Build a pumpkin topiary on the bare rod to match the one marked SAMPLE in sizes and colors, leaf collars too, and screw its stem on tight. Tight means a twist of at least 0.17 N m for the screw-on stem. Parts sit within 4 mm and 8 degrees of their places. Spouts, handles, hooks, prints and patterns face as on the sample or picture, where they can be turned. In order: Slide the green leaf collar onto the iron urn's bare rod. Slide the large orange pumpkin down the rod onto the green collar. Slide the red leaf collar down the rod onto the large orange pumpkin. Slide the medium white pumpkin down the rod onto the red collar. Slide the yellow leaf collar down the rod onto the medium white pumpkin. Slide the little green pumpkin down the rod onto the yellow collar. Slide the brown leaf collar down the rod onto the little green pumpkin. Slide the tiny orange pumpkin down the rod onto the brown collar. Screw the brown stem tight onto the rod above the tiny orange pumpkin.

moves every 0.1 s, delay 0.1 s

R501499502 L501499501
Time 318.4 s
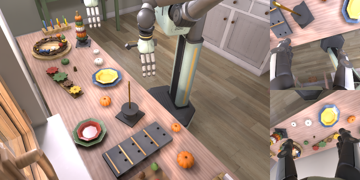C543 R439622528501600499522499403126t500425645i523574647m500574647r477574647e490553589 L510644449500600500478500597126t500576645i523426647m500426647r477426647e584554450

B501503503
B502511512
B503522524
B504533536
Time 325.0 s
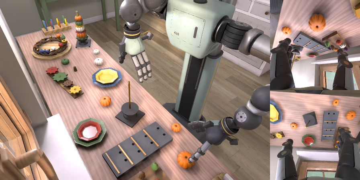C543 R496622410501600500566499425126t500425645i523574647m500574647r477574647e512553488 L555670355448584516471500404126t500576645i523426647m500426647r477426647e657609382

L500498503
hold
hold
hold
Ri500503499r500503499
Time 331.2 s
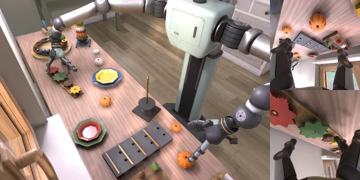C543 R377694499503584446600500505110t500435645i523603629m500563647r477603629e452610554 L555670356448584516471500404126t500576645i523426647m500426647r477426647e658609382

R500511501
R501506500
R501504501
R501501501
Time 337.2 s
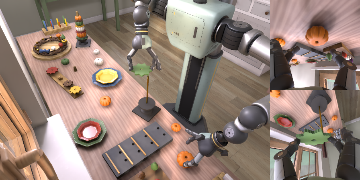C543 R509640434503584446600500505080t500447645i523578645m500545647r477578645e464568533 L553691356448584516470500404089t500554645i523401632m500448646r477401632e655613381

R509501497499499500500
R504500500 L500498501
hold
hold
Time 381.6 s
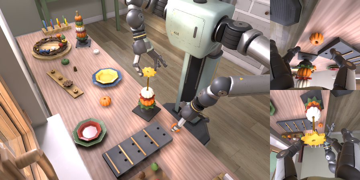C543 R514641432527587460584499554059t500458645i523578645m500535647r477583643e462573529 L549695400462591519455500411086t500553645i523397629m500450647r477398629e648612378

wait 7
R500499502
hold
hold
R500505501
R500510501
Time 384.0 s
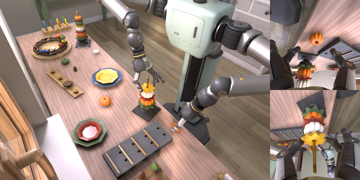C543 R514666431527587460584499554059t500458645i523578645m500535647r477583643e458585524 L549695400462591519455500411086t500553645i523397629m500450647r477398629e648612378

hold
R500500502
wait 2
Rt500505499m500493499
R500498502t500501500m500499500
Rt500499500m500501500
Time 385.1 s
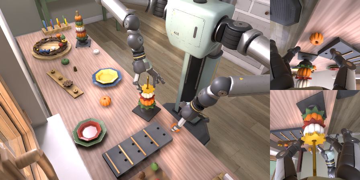C543 R514667431527587460584499554063t500457645i523578645m500537647r477583643e458587524 L549695400462591519455500411086t500553645i523397629m500450647r477398629e648612378

R492493514t500491500i500513493m500510500r500510494
R485491523t500493500i500518489m500510500r500513492
R478491530500501501500t500496500i500518488r500515489e494497536
R470495535500503500500t500500499r500509493e494500545
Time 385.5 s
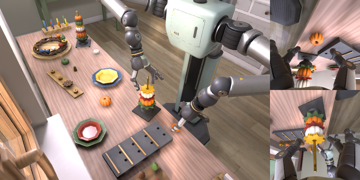C543 R510665437527587459584499554077t500450645i523588640m500545647r477590639e457586531 L549695400462591519455500411086t500553645i523397629m500450647r477398629e648612378

R463500538500505500500t500501500i500508494r500507494e495505551
R459506537501507500500i500505496r500505496
R457509536501508500500r500504497
R458510534501508500500i500501499
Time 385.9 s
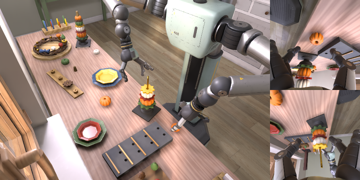C543 R495665452523588458588500548080t500450645i523601630m500548647r477600631e455588553 L549694400462591519455500411086t500553645i523397629m500450647r477398629e648613378

R458511534501508500500
R458510534501508500500e507512540
R458509534501508500500i500502498e509510537
R458509533501508501500e510510533
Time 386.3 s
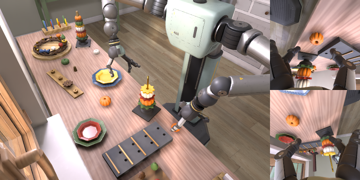C543 R476669467519588456593499537080t500450645i523601631m500548647r477603629e457594572 L549695400462591519455500411086t500553645i523397629m500450647r477398629e648613378

R458510533501508501500
R457510534501508500500
R458510534501508500500
R458510533501508501500
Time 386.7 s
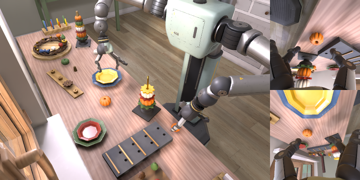C543 R457674481513588455597499526080t500450645i523601631m500548647r477603629e461600587 L549694400462591519455500411086t500553645i523397629m500450647r477398629e648613378

R458509533501508501500
R459509533501508500500
R459509533501509500500
R458510533501509500500e505502508
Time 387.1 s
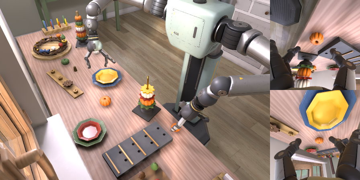C543 R438678496508589455599499514080t500450645i523601631m500548647r477603629e466605595 L549694400462591519455500411086t500553645i523397629m500450647r477398629e648613378

R458510532501508501500
R457509532501508501500
R458509533501508500500
R458509532501508500500
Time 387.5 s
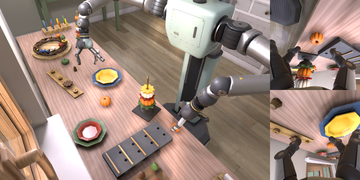C543 R419683511502590455600499501080t500450645i523601631m500548647r477603629e467606598 L549694400462591519455500411086t500553645i523397629m500450647r477398629e648613378

R458509532501508501500
R459510533501509501500
R459509533500509501500
R458509532501508500500e488496481
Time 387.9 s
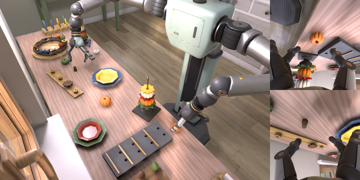C543 R401688525496590457599499489080t500450645i523601631m500548647r477603629e466607596 L549695400462591519455500411086t500553645i523397629m500450647r477398629e648613378

R458509532501508500500e486496476
R460508529501508501500e486499475
R465508528501508501500
R473506522501506501500
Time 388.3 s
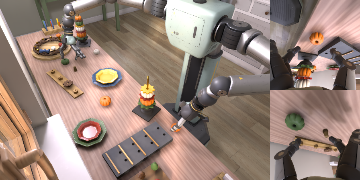C543 R382692539492590458597499478080t500450645i523601631m500548647r477603629e461606586 L549695400462591519455500411086t500553645i523397629m500450647r477398629e648613378

R481504516500504501500
R488502510500503501500
R493500506
hold
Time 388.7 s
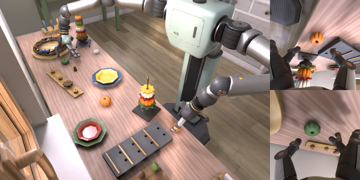C543 R373695547488590459596500471080t500450645i523601631m500548647r477603629e457608578 L549694400462591519455500411086t500553645i523397629m500450647r477398629e648613378

hold
hold
hold
hold
R501499500
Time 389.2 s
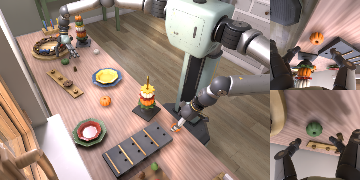C543 R372695547488591459596500471080t500450645i523601631m500548647r477603629e457609577 L549694400462591519455500411086t500553645i523397629m500450647r477398629e648613378

R501500500t500501500i500502498m500499500
R501504500t500504500m500496500
R501508501
R502513501t500504500i500502498m500496500
R501516500t500499500
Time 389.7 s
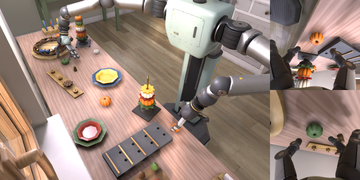C543 R372697548488591459596500471075t500453645i523601631m500546647r477603629e456610576 L549694400462591519455500411086t500553645i523397629m500450647r477398629e648613378

R501514501t500503500i500500499m500493500r500498501
R501511501t500500499i500502498m500499500r500500499
R501507500t500501500m500498500r500501499
R501504500t500501500i500503498m500502500
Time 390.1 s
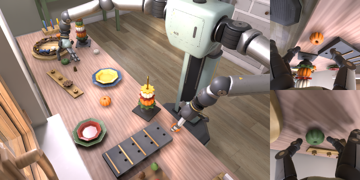C543 R372703548488591459596500471069t500454645i523598633m500541647r477601631e456613575 L549694400462591519455500411086t500553645i523397629m500450647r477398629e648613378

hold
Ri500504496
Ri500503498
hold
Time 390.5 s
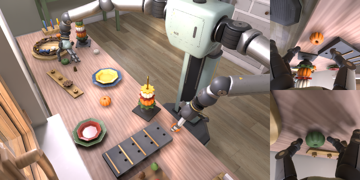C543 R371705548488591459596500471070t500455645i523601631m500542647r477603629e456614575 L549694400462591519455500411086t500553645i523397629m500450647r477398629e648613378

hold
hold
hold
R503498499
